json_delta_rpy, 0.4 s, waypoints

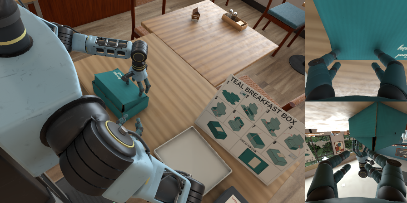R 321 -23 135, 81 58 -7, -58 81 5, 39, tips 18 -21 131, 19 34 131, -19 30 131, -19 -22 131. L 468 127 115, 2 0 -100, -3 100 0, 76, tips 19 48 131, 19 -44 132, -19 -48 131, -19 48 131. Base. Camera 22 -367 899, 46 39 -80, 75 -65 11

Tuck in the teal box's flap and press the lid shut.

{"right": {"position": {"x": -12.2, "y": -140.4, "z": 4.9}, "rotation": {"roll": 21.0, "pitch": 13.9, "yaw": -12.2}, "grip": 0.25, "thumb": {"thumb_x": 0.0, "thumb_y": 0.4, "thumb_z": 0.1}, "index": {"index_x": 0.0, "index_y": -9.0, "index_z": 0.1}, "middle": {"middle_x": 0.0, "middle_y": -8.5, "middle_z": -0.3}, "ring": {"ring_x": 0.0, "ring_y": 1.0, "ring_z": 0.1}}, "left": {"position": {"x": -4.5, "y": -0.8, "z": -13.7}, "rotation": {"roll": 0.2, "pitch": -3.7, "yaw": -0.1}, "grip": 0.72, "thumb": {"thumb_x": 0.0, "thumb_y": -1.0, "thumb_z": -1.0}, "index": {"index_x": 0.0, "index_y": -4.6, "index_z": 0.1}, "middle": {"middle_x": 0.0, "middle_y": -0.3, "middle_z": 0.0}, "ring": {"ring_x": 0.0, "ring_y": 0.3, "ring_z": 0.0}}, "base": {"forward": 0.1, "left": -0.1, "turn_left": 0.0}}
